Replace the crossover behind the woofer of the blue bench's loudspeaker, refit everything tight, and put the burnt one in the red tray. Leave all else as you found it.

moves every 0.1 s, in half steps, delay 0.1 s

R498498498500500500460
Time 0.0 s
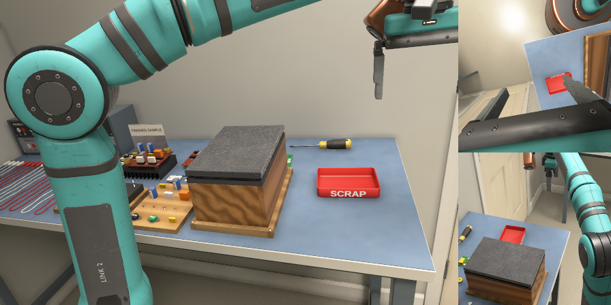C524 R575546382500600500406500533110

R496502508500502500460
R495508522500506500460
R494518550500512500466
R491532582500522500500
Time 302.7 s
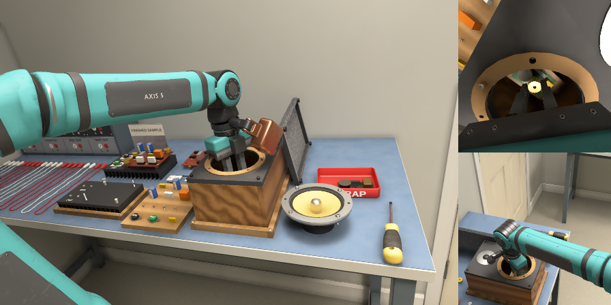C524 R492599423505600493585500552025

hold
hold
hold
R498498498500484500511
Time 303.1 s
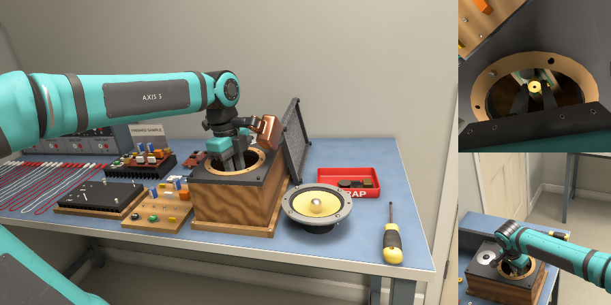C524 R492599423507600495563500578025

hold
hold
hold
hold
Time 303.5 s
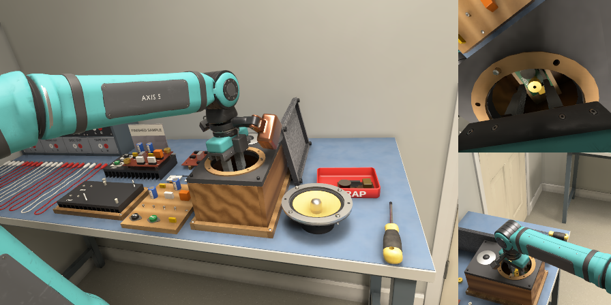C524 R492599423507600495559500581036

hold
R500480498
R500460498
R500424498
R500398498502500500503
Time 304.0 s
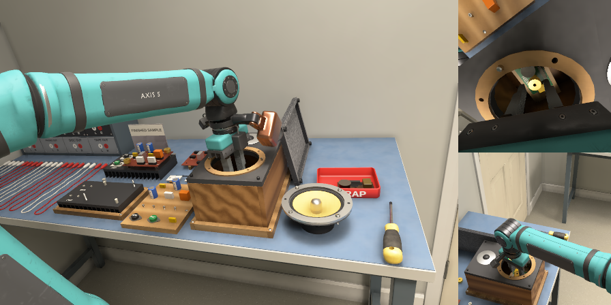C524 R492596423507600495559500581036

R508384494500498500500
R522388485500492500500
R555414468498470504500
R586446449498446506500
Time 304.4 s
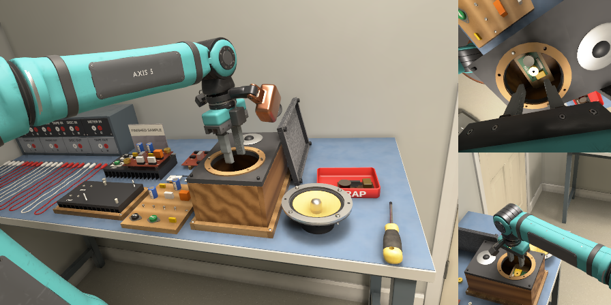C524 R493580422507600495558500582039

R612478436498420508500
R626502428500404508500
R632520426500392508500
R634536424502386508500
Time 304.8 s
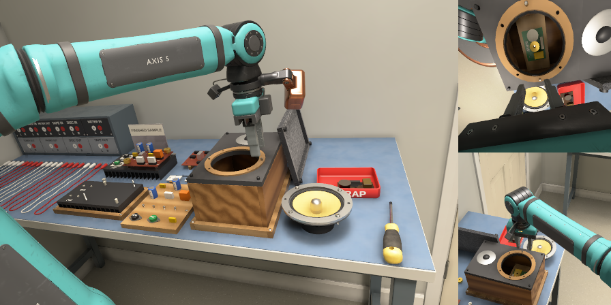C524 R509577414504600497523502597039

R628550426502392508500
R620562430502404506500
R594570445502432504500
R567576460502458502500
